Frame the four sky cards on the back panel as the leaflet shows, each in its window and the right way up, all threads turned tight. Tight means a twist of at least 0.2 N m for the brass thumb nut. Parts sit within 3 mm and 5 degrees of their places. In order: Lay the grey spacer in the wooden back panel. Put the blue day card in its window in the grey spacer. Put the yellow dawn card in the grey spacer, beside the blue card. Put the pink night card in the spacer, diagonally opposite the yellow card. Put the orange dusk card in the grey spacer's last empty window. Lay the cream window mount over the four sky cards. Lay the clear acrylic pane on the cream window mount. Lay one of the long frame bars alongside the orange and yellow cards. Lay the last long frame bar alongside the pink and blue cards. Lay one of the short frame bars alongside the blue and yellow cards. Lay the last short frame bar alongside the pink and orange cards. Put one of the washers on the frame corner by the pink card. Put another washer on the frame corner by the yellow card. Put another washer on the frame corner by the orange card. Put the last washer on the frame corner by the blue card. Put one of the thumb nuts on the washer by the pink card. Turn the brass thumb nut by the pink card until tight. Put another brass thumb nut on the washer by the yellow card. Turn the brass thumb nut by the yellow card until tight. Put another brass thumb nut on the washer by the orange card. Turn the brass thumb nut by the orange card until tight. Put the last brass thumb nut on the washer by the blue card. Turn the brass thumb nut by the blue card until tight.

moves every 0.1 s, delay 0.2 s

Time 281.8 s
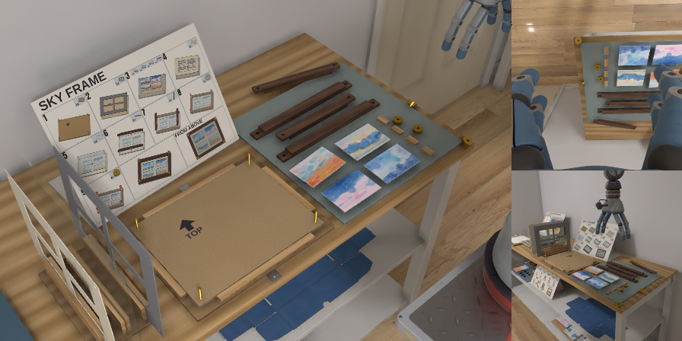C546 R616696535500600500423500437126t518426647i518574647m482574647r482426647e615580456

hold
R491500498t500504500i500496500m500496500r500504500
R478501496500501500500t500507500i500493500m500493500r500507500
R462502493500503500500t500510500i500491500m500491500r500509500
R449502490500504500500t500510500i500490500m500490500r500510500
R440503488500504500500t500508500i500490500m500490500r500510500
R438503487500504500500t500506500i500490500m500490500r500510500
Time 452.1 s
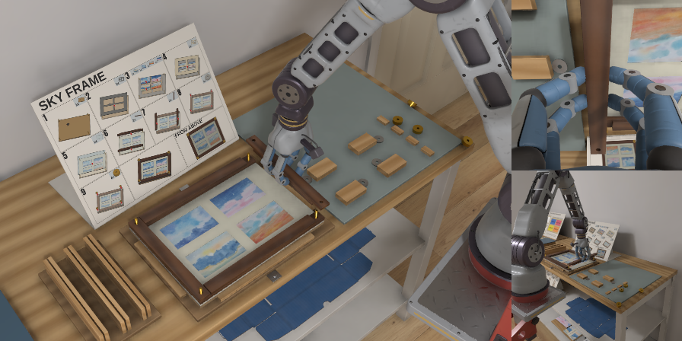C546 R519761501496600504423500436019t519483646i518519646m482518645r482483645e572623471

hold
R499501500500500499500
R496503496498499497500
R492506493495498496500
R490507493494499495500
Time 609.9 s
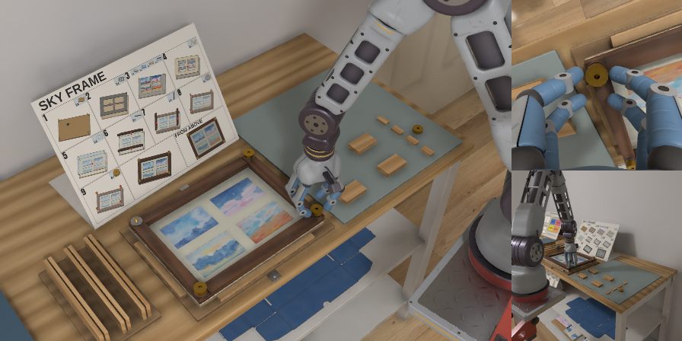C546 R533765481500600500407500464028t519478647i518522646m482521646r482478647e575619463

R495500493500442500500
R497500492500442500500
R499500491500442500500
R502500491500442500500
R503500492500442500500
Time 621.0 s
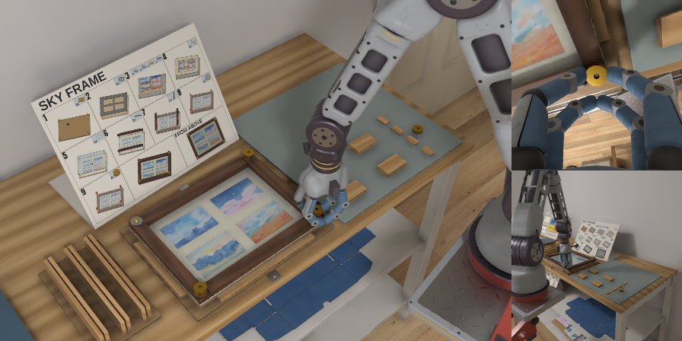C546 R536765473500600500593500537019t518483647i518518646m482506642r482493643e576618459

R498500500t500509497i500488496m500499500r500501500
R500500500500502500500t500508497i500489496m500500501r500499500
Rt500505498i500494498m500505502r500495502
Rt500504499i500495499m500503501r500497501
R500500500500499500500t500502500i500498500m500500499r500501500
R501500500500495500500t500501500i500499500m500498499
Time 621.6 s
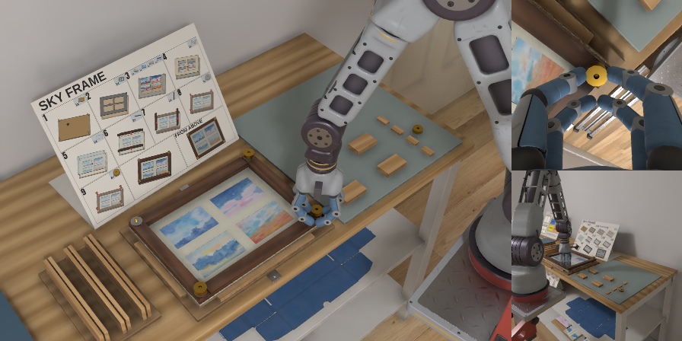C546 R533765473500600500599500484020t518482647i518518646m482509644r482490644e574618459

R503500500500481500500t500500499i500500499r500502499
R505500500500466500500t500499500i500501500m500500499r500500499
R507500501500453500500t500499500m500501500r500499500
R508500503500445500500t500497500i500503500m500503500r500496500
R507500505500443500500t500496499i500503499m500504500
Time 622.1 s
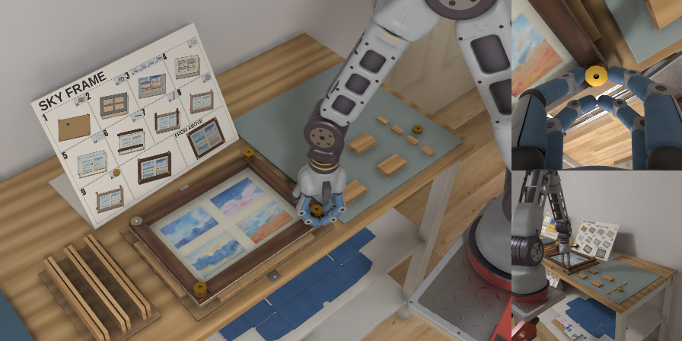C546 R535765473500600500598500519024t518480647i518520647m482508643r482492643e575618459

R506500506500442500500t500498500m500505501r500495501
R505500507500442500500i500501500m500508502r500493502
R503500508500442500500t500501500i500499501m500508503r500492503
R501500508500442500500m500507502r500493502
R500500508500442500500i500499500m500504502
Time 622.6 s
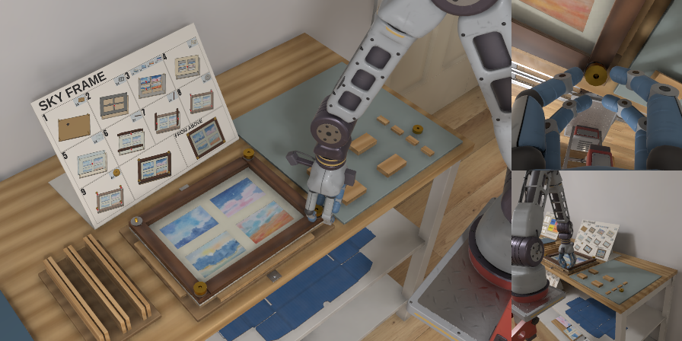C546 R538765475500600500541500591030t518477647i518523646m482514644r482486644e577617461

R498500508500442500500m500503501
R496500508500442500500
R494501507500442500500r500499501
R493500505500442500500
R492500503500442500500
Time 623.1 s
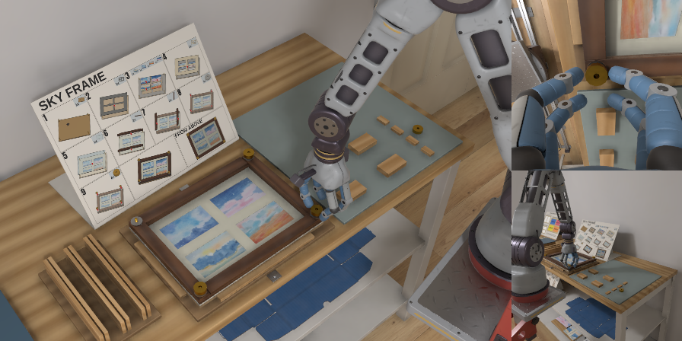C546 R538765480500600500439500579028t518478647i518522647m482521646r482479646e577618463

R492500502500442500500
R492500500500442500500
R492500498500442500500
R492500497500442500500
R493500495500442500500
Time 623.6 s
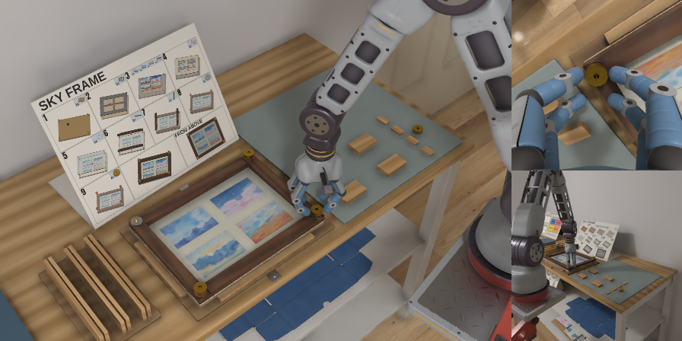C546 R533765481500600500403500474028t518478647i518522647m482521646r482478647e575619464

R494500493500442500500
R495500493500442500500
R498500492500442500500
R500500491500442500500
R501500492500442500500
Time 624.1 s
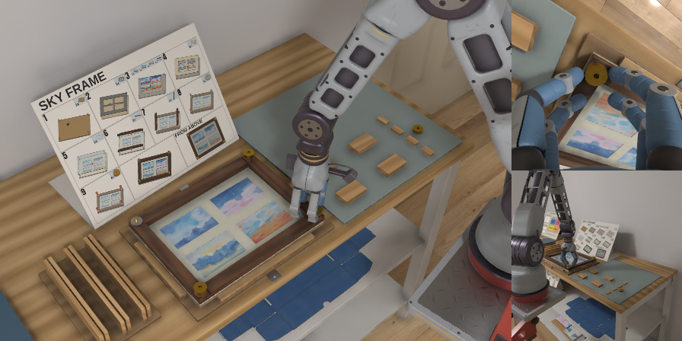C546 R530765478500600500477500403028t518478647i518522647m482521646r482478647e573620462

R502500493500442500500
R505500493500442500500
R506500493500446500500
R504500496500466500500
hold
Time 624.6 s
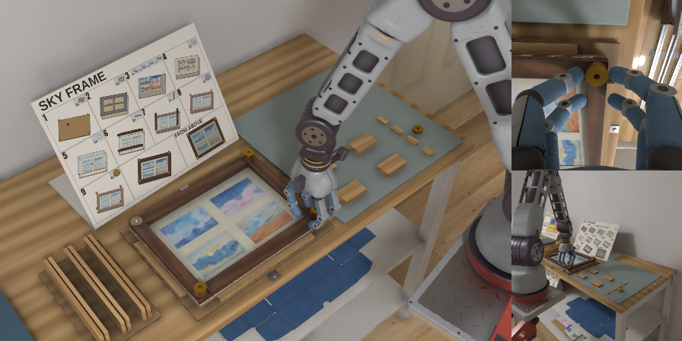C546 R531765474500600500574500433028t518478647i518522647m482521646r482478647e573619460

hold
R500500500500500500500
hold
Rt500502500i500498500m500499500r500502500
R500500500500501500500t500505500i500495500m500496500r500506500
R500500501500503500500t500505500
R499500501499509500500t500501500i500499500m500495500r500505500
R498500502499518500500t500502499i500498499m500499500r500502499
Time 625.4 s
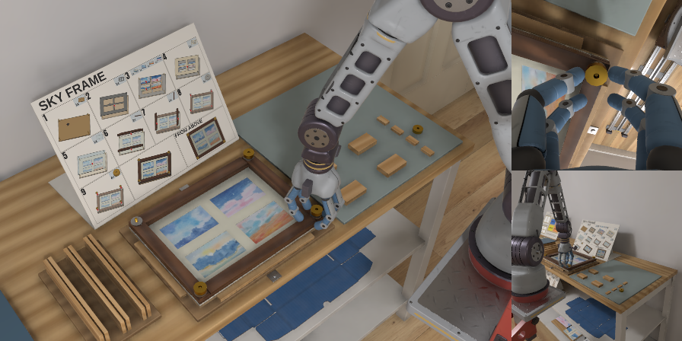C546 R532765473500600500586500449024t518480647i518520647m482520646r482480647e574618459

R496500504500536500500t500506498i500492497m500495498r500506497
R495500506500551500500t500510496i500486495m500490496r500511495
R496500508500558500500t500511496i500484494m500487495r500513495
R498500508500560500500m500491497r500509497
R500500509500560500500
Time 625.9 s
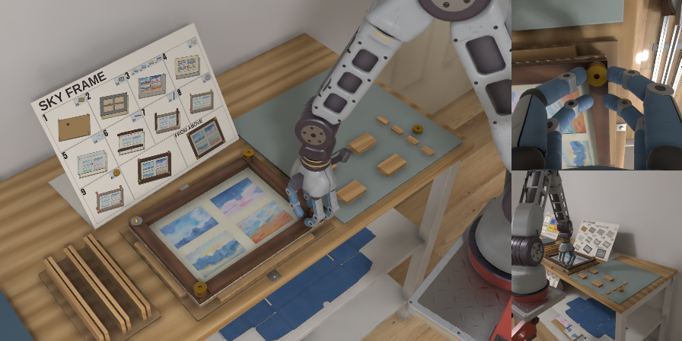C546 R530765475500600500551500414020t518482646i518518646m482513645r482490644e573619460

R501500509500560500500i500485495
R503500508500560500500
R505500507500559500500
R506500506500559500500
R507500504500560500500
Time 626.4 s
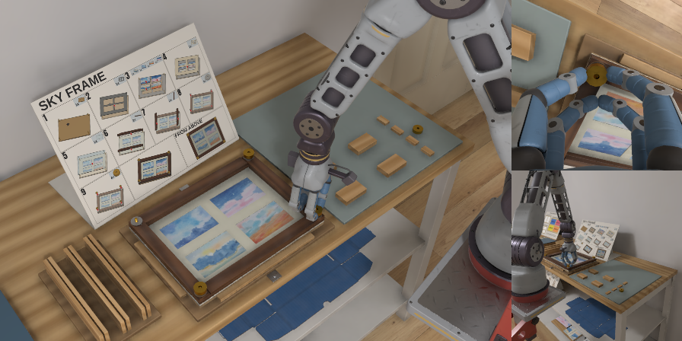C546 R531765479500600500445500416019t518483646i518518646m482508643r482495643e573620463

R508500502500560500500
R509500501500560500500
R509500499500560500500
R508500497500560500500
R507500495500560500500
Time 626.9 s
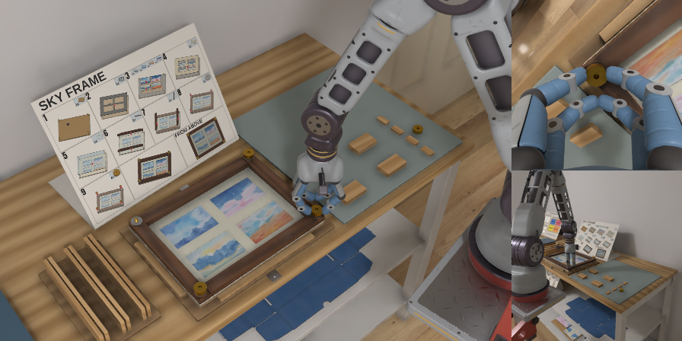C546 R535765481500600500401500511019t518483646i518517646m482508643r482495643e575619464

R506500494500560500500
R505500493500560500500
R503500492500560500500
R501500491500560500500
R499500491500560500500
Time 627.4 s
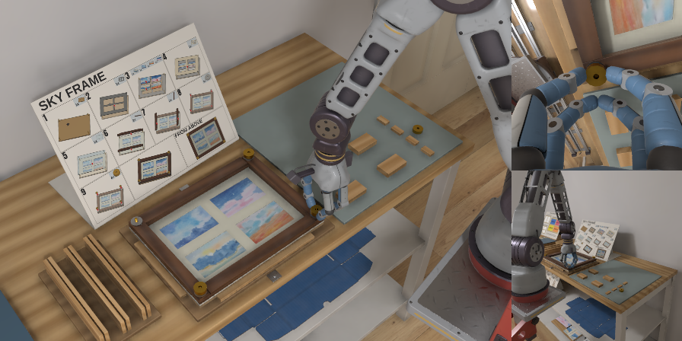C546 R538765479500600500465500594019t518482646i518517646m482508643r482495643e577618462

R497500492500560500500
R496500493500560500500
R494500494500560500500
R493500495500560500500
R492500497500560501500
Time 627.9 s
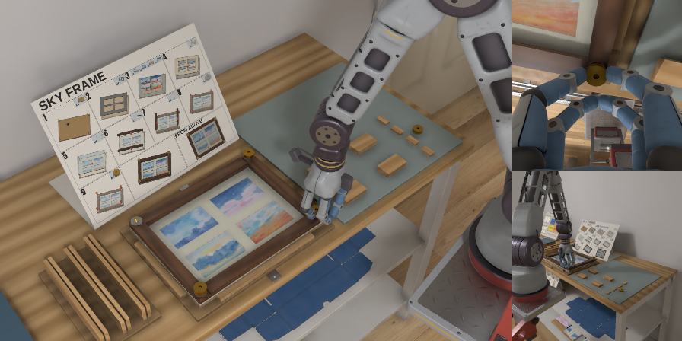C546 R537765474500600500568500573019t518482646i518517646m482508643r482495643e576617460

R492500499500556501500
R495500500500535500500
R498500500500513500500t500510497i500488496m500498499r500502499
Rt500508497i500489496m500499500r500501500
Rt500505498i500494498m500504501r500496501
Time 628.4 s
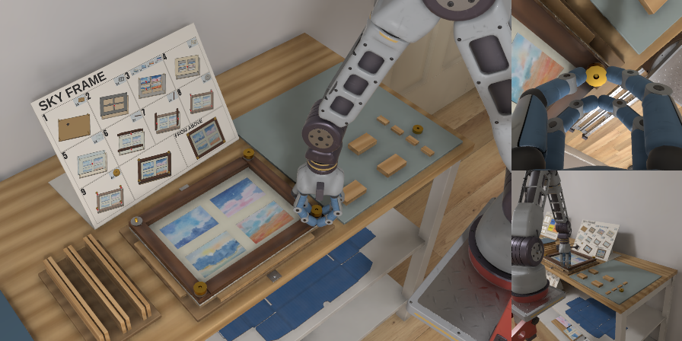C546 R534765473500600500599500486019t518482646i518517646m482508643r482495643e574618459

Rt500504499i500495499m500503501r500497501
R500500500500499500500t500502500i500498500m500500499r500499500
R501500500500496500500t500501500i500499500m500498499r500502499
R503500500500481500500t500500499i500500499m500499500
R505500500500465500500t500499499i500501499r500500499
R507500501500453500500m500501500r500499500
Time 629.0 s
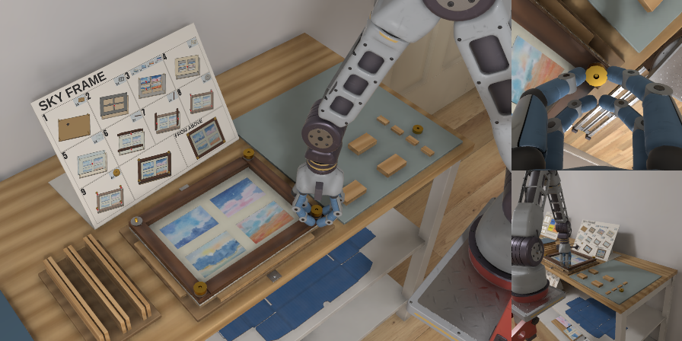C546 R534765473500600500599500485021t518482647i518518647m482510643r482492643e575618459

R507500503500446500500t500497500i500502500m500503500r500497500
R507500504500443499500t500497500i500503500m500504500r500496501
R507500506500442499500i500502500m500505501r500495501
R505500507500442500500t500501500m500507502r500491502
R503500508500442500500t500501500m500507502r500491503
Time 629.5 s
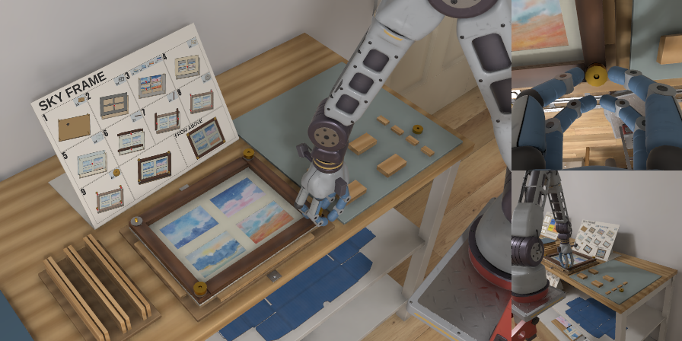C546 R537765474500600500575500566027t518478646i518521646m482512644r482491643e576617460

R501500508500442500500m500506502r500492502
R500500509500442500500
R498501509500442500500m500502501r500497501
R496501507500442500500
R494500506500442500500m500501500
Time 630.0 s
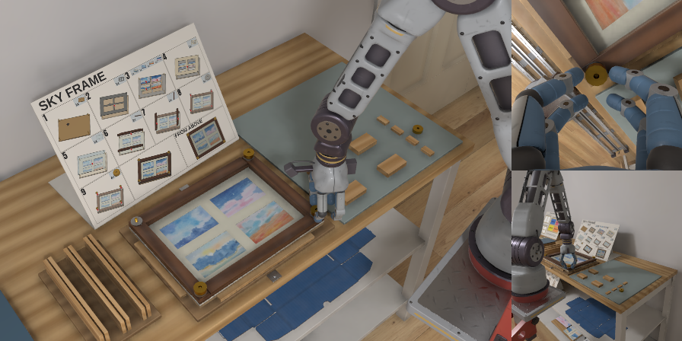C546 R538765478500600500478500598028t518478646i518522646m482520646r482480646e577617462

R493499505500442500500
R492500504500442500500
R492500502500442500500
R492500500500442500500
R491500498500442500500
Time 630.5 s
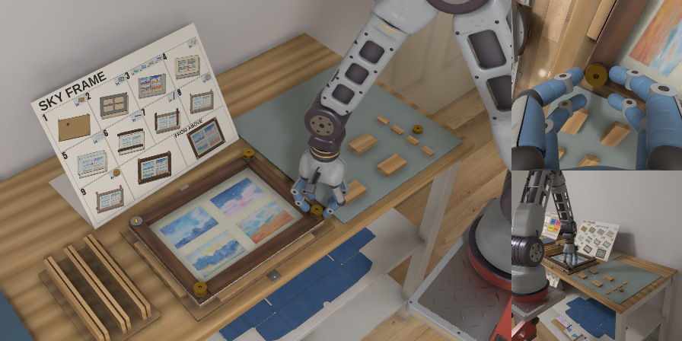C546 R535765481500600500404500527028t518478646i518522646m482521646r482479646e576619464

R492500497500442500500
R493500495501442500500
R494500494501442500500
R496500492500442500500
R498500492500442500500
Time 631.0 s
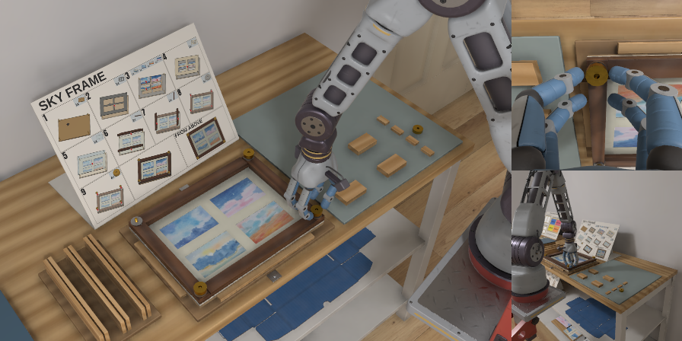C546 R531765480500600500430500428028t518478646i518522646m482521646r482479646e573619463

R499500492500442500500
R501500492500442500500
R503500492500442500500
R505500493500442500500
R506500494500446500500
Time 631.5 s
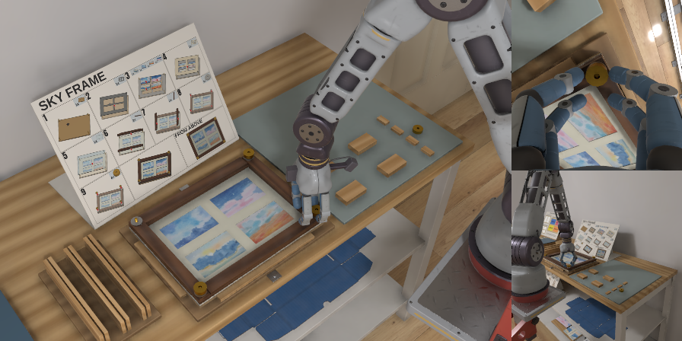C546 R530765476500600500530500405028t518478646i518522646m482521646r482479646e573619461

R504500496500466500500
hold
R500500500500498500500
hold
hold
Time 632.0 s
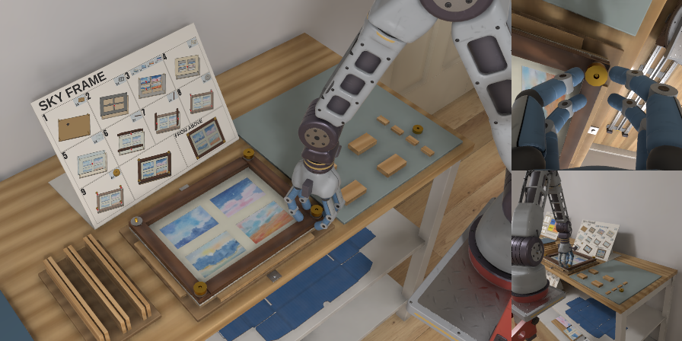C546 R532765473500600500586500449028t518478646i518522646m482521646r482479646e574619459

R500500500500501500500t500501500i500499500m500499500r500501500
R500500500500503499500t500505500i500496500m500495500r500505500
R499500501500507499500t500508500i500492500m500492500r500508500
R498500501500512500500t500505500i500490500m500495500r500505500
R498500502500524500500t500499500i500501500m500495500r500505500
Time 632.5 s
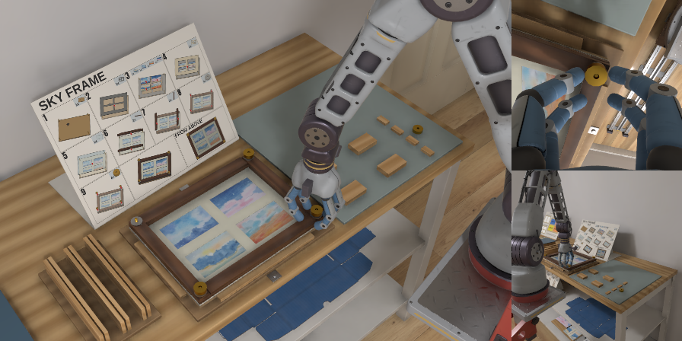C546 R532765473500600500585500448025t518480647i518521646m482520646r482480647e574619459

R496501504500537500500t500503499i500497499m500499500r500501500
R495501506500548500500t500516494i500480492m500483493r500517493
R496500508500556501500t500527487i500464481m500468481r500532481
R498500509500559501500t500534480i500455470m500462472r500539472
R500500509500560500500t500532481i500456471m500468477r500532476
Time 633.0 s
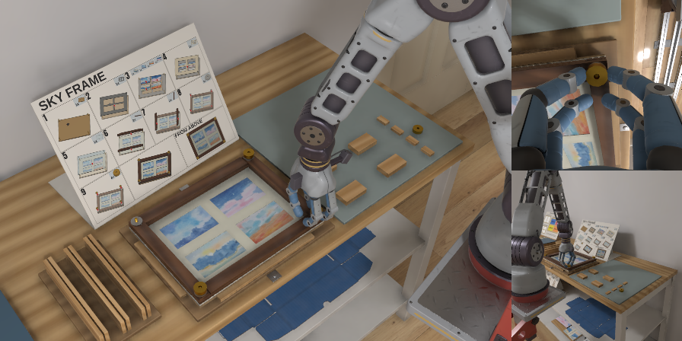C546 R530765475500600500547500412019t518483647i518518647m482510645r482490645e573619460

R502499508500560500500r500532477
R504499508500560500500
R505499507500560500500t501530484i500458474m500471480r500529480
R506499505500560500500t501531483i500456472m500469479r500531478
R507499504500560500500t501532482i500455470m500468477r500532477
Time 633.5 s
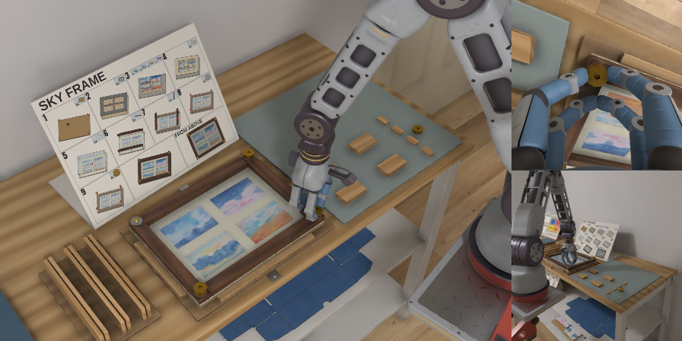C546 R531765479500600500452500412017t518484646i518517646m482505642r482495642e573620463

R508499502500560500500t500530484i500458474m500471481r500529480
R509499500500560500500t500532482i500455471m500468478r500532477
R508499498500560500500
R508499497500560500500t500530484i500458474m500471480r500529480
R507499495500558500500t500525488i500464480m500477486r500523486
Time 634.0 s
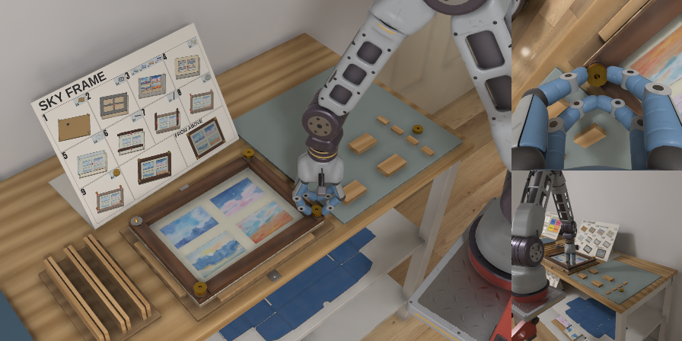C546 R535765481500600500401500515017t518484646i518517646m482505642r482495642e575619464

R504499496500544500500t500528486i500461477m500474483r500527483
R502499497500528500500t500527487i500462478m500475484r500526484
R501499499500514500500t500522490i500469484m500481489r500519489
Rt500525488i500466481m500478487r500523486
Rt500528486i500462478m500475484r500526483
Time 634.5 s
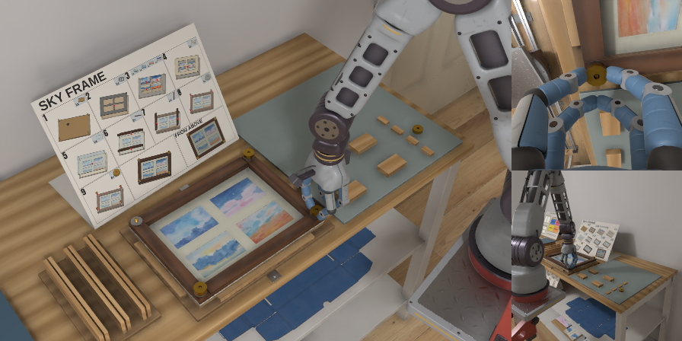C546 R538765479500600501448500586017t518484646i518517646m482505642r482495643e576618463

Rt500530484i500459475m500471481r500529480
R500500500500503501500t501531483i500458474m500470480r500530479
R501500498500514501500
R502499497500526500500i500459474m500471480
R502499496500531500500
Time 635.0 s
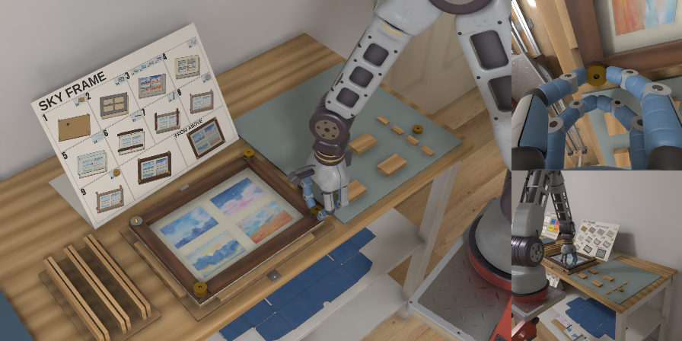C546 R538766479500600500453500588017t518484647i518517646m482505642r482495643e576618462

R501499495500533500500
R500499495500533500500
R500499496500531500500
R500499498500520500500
hold
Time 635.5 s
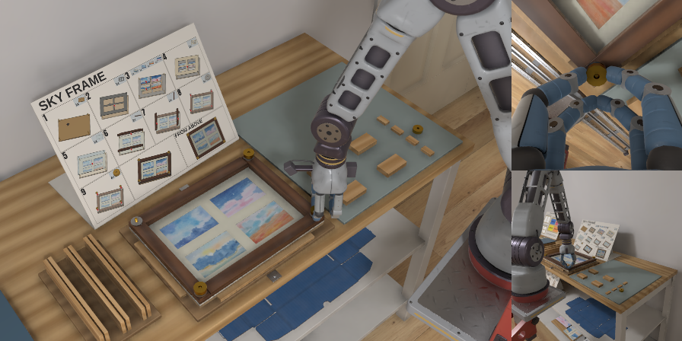C546 R539765477500600500500500600017t519484646i518517646m482505642r482495643e576617461

hold
hold
R500499499500508501500
R500499498500515501500
R500499498500517500500
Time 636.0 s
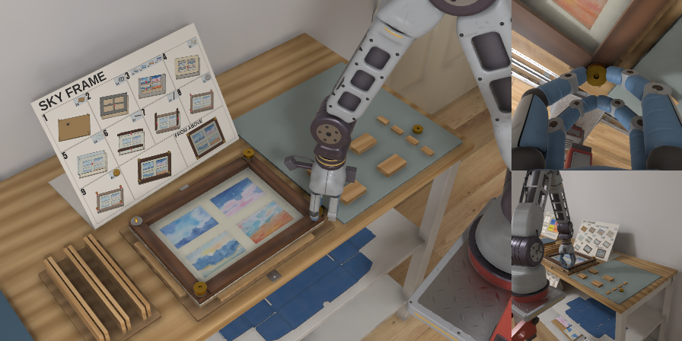C546 R538765476501600500523500597017t518484647i518517646m482505642r482495643e576617461

R499499498500516500500
R500499499500511500500
hold
hold
R500499499500509500500
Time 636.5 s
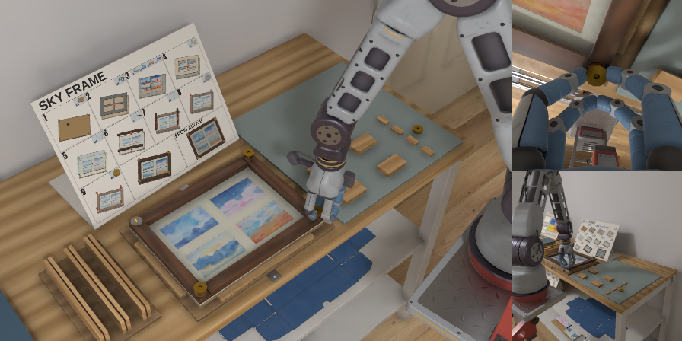C546 R538765475500600500546500589017t518484647i518517646m482505642r482495643e576617460

R499499498500517500500
R499499498500513500500
hold
hold
hold
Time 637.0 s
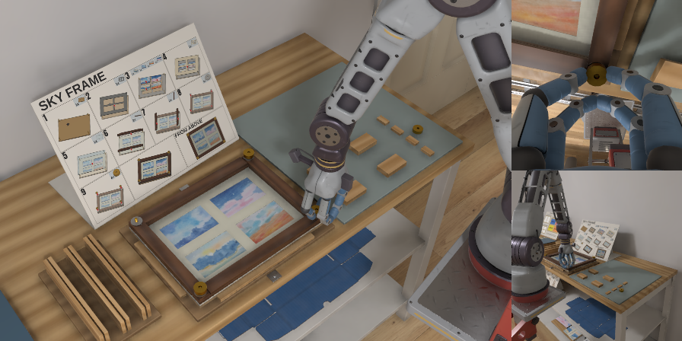C546 R538765474500600500560500580017t518484647i518517646m482505642r482495643e576617460

hold
Rt500516493i500477490m500484491r500516491
Rt500499500i500499500m500499500r500501500
Ri500501500m500501500r500499500
hold
Rt500500499m500500499r500500499
Ri500500499
Rt500496499i500504499m500504500r500496500
Rt501493500i500506499m500512502r500488502
Rt501494500i500505500m500513503r500487503
